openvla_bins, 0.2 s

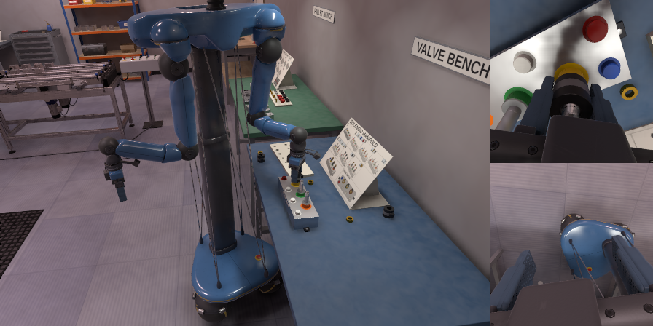R -528 123 1389, 3 85 52, -39 -47 79, 94. L 244 68 1535, 4 86 52, 48 -47 74, 42. Base. Camera 959, -3 -86 -52

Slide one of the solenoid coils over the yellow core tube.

128 128 128 128 128 128 255 128 128 128 128 128 128 148 128 128 128
